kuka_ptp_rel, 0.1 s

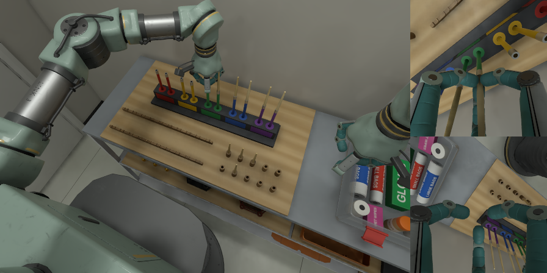R joints 108 59 -90 102 -124 129 81, 461 -348 1091, 0 1 -100, -13 99 1, 29, tips 0 -23 132, 20 11 132, -19 11 132. L joints 97 14 -100 67 -113 102 108, 601 69 979, 2 0 -100, 4 100 0, 4, tips 0 11 132, 8 -4 131, -8 -5 131. Torso joints 369. Base. Camera 161 -168 1565, 40 24 -89, 45 -89 -4

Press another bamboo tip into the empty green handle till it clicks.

R: GRIP(29.1)
L: PTP_REL {A1 -0.52, A2 -0.01, A3 -0.02, A4 -0.01, A5 -0.19, A6 -0.44, A7 0.23}
L: GRIP(0.0)
